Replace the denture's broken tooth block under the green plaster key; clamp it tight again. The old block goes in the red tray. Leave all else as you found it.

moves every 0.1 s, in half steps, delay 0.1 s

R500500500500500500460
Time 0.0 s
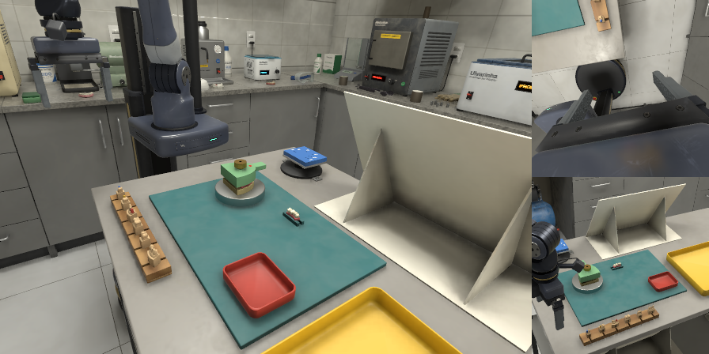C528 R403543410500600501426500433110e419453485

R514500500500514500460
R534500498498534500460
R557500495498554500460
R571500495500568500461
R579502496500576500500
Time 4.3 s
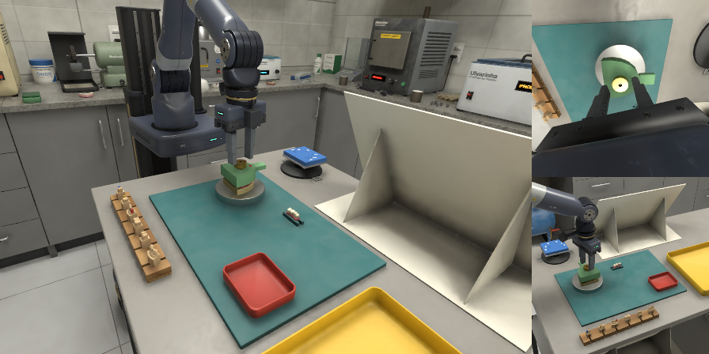C528 R491571403500600500565501576041e453467463

R498516502
hold
hold
R500498500500498498460
R500498500500498498460
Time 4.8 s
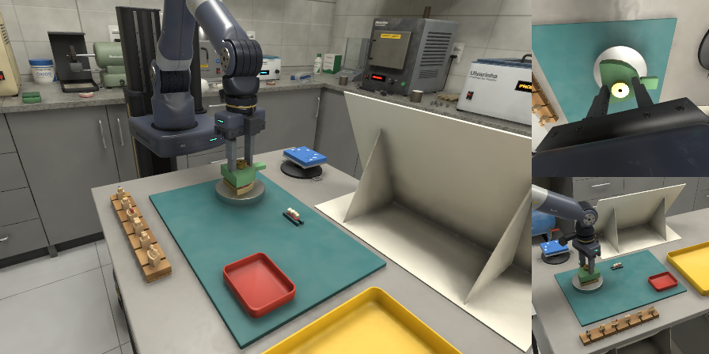C528 R491574403500600500565500576041e453468462

R498498500500500500463
R498498502
hold
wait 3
R498498502500472500500
R498498502500440500500
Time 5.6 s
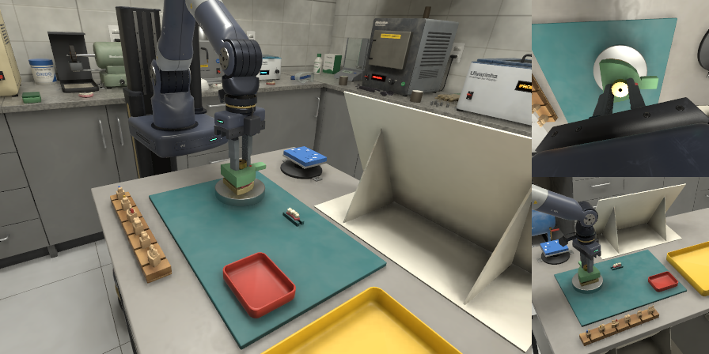C528 R491574403500600500565500576026e453468462

R498498502500418502500
R498498502500402502500
R498498502500396502500
R498498502498396500500
R498498502498394500500
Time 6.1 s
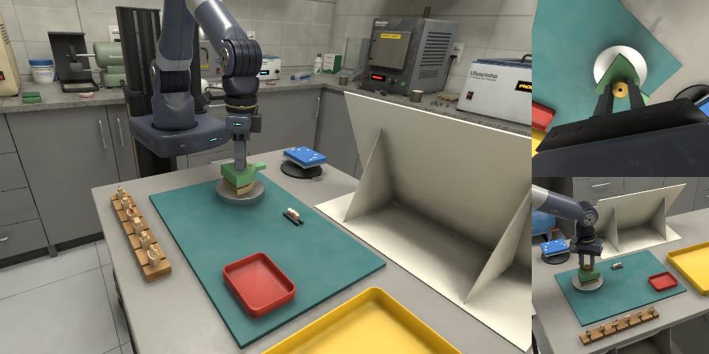C528 R491574403500600500493500600026e453468462

R498498500498396502500
R498498500498396502500
R500498500498394500500
R500498500498394500500
R500498500498396500500
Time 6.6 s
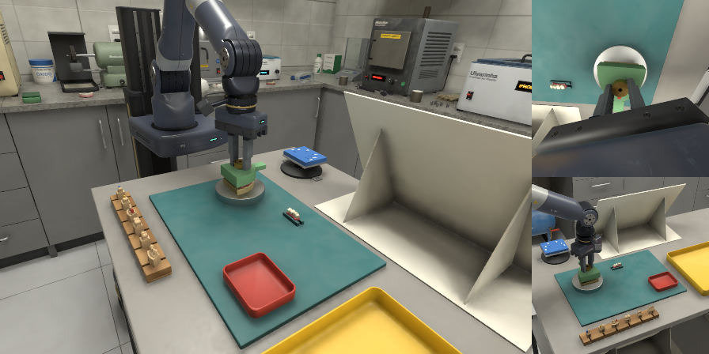C528 R491574403500600500412500548026e453468462

R500498500498396500500
R500498500498396500500
R500498500498396500500
R500498500498394500500
R500498500498394500500
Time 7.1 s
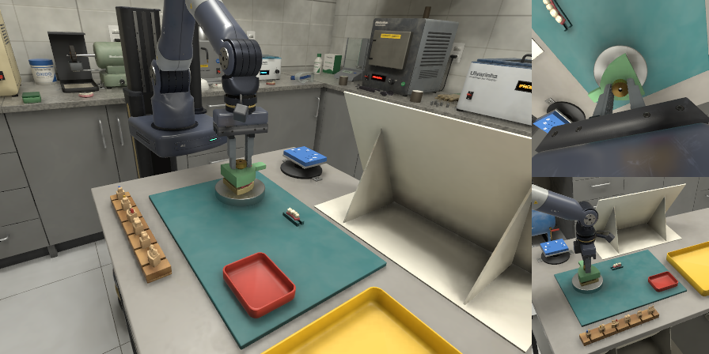C528 R491574403500600500412500453026e453468462

R500498500498394500500
R500498500498396500500
R500498500498394500500
R500498500498394500500
R500498500498392500500
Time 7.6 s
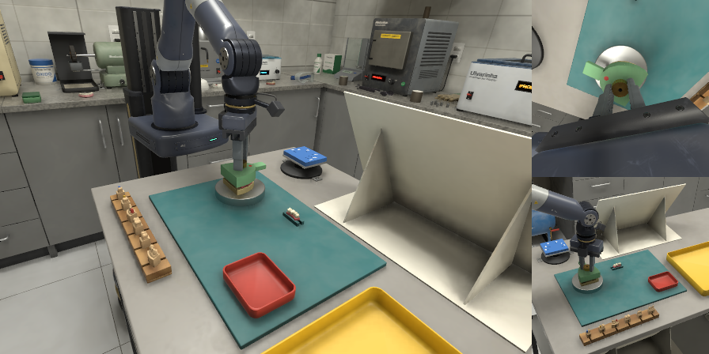C528 R491574403500600501492501400026e453469462

R500498500498396500500
R500498500498396500500
R500498502496394500500
R500498502496394500500
R500498502498394500500
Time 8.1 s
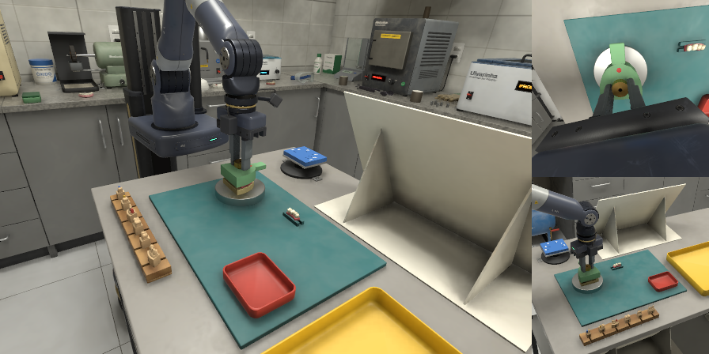C528 R491574403500600500579501439026e454469462

R500498502500398500500
R500498502500410500500
R500498502500430500500
R500498502500458500500
hold
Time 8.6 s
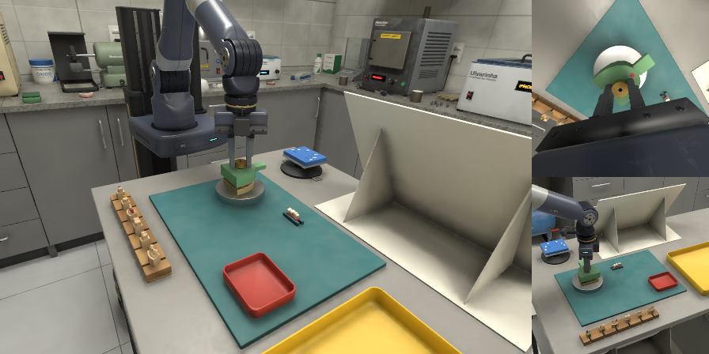C528 R491574403500600500598500521026e453468462

hold
hold
R500498502500500500510
hold
hold
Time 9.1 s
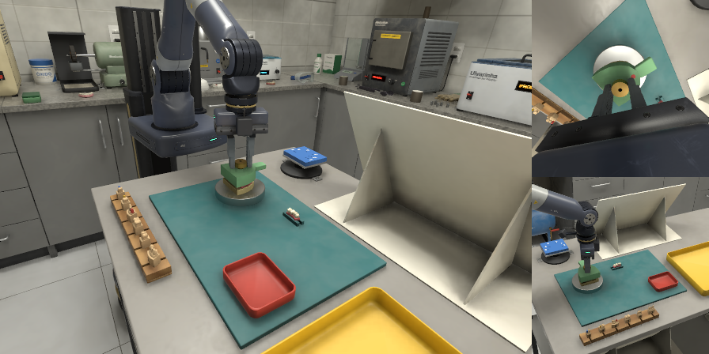C528 R491574403500600500596500528033e453468462

hold
R496500500500516500500
R498500500500544500500
R498498502500572498500
R498498502500592498500
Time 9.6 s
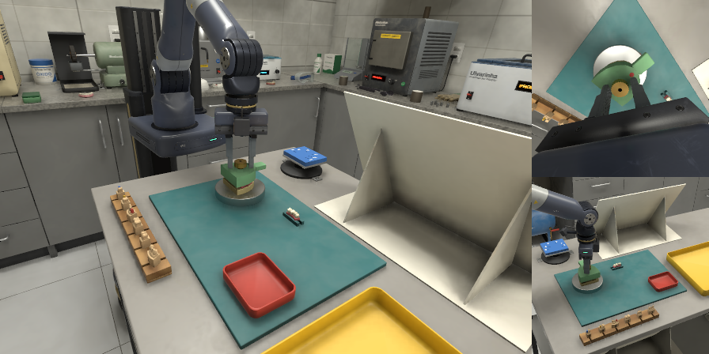C528 R491574403500600500600500506036e454468462

R498498502500600500500
R500500500500606500500
R500500500500606500500
R498498502500604500500
R498498502500606498500
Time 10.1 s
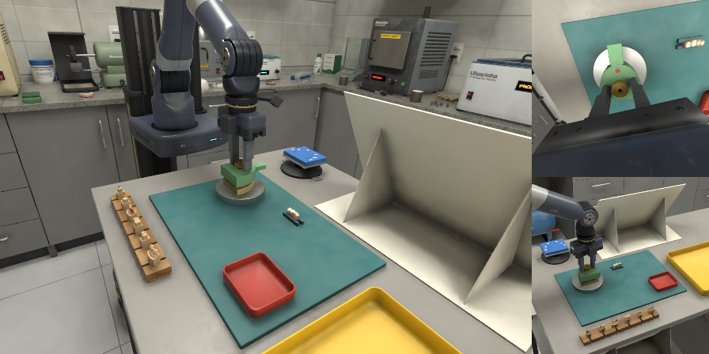C528 R491574403500600500562500422036e453468462

R498498502500606498500
R498498500500606498500
R498498500500604500500
R498500502502604500500
R500500502502606498500
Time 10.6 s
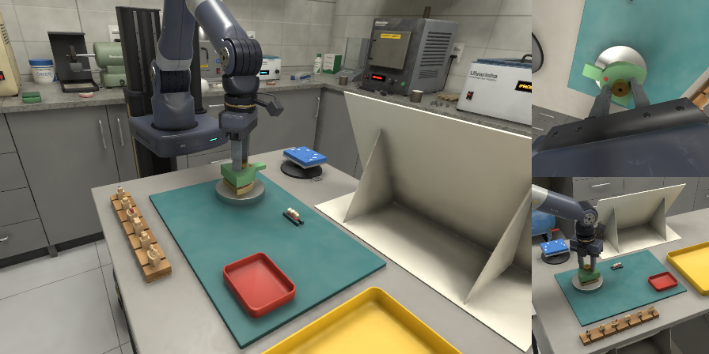C528 R491574403500600500467500405036e453468462

R500498500500604498500
R498498500500604500500
R498498502500606500500
R498500502500606498500
R500500502500604498500
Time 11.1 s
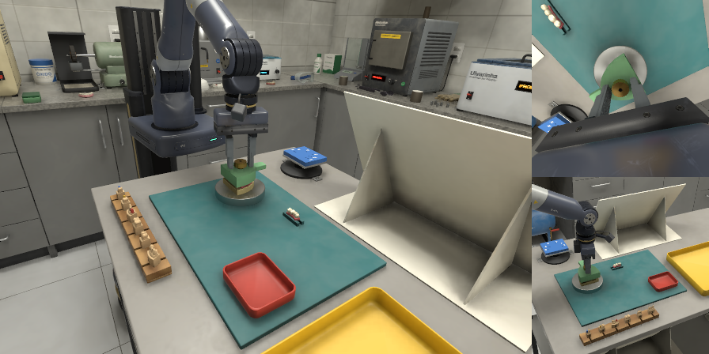C528 R491574403500600500403500476036e453468462

R498498500500606500500
R498498500500606500500
R498498502500604498500
R500500502500602498500
R500498502500606500500
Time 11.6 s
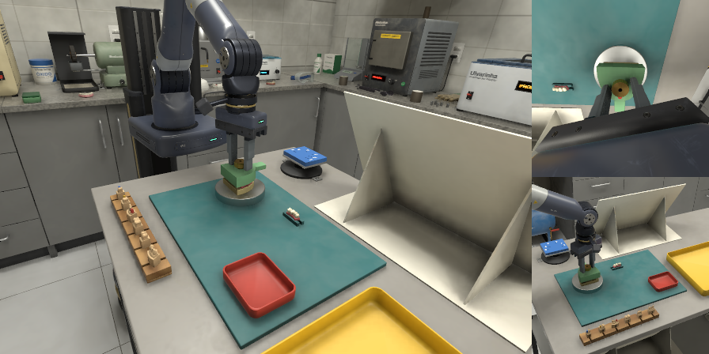C528 R491574403500600500427500568036e453468462

R498498500500604500500
R498498500500606498500
R498500500500606498500
R498500502500606500500
R500498502500594500500
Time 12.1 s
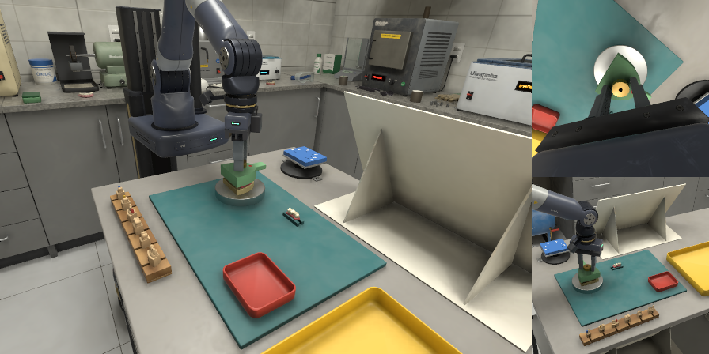C528 R491574403500600500519500598036e453468462

R500498502500580498500
R498498502500556498500
R498498500500524500500
hold
hold
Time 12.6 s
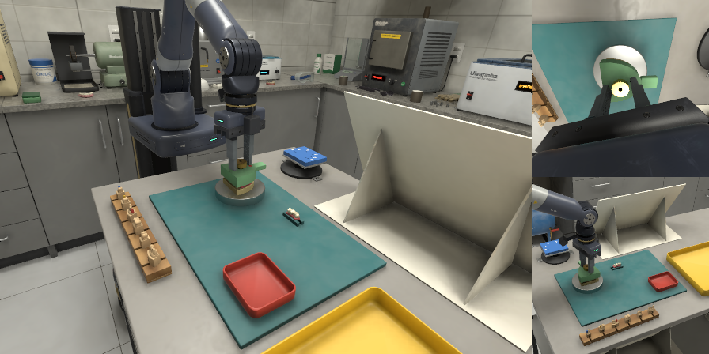C528 R491574403500600500565500576036e453468462

R498500502500500500485
hold
hold
hold
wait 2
R498498502500484500500
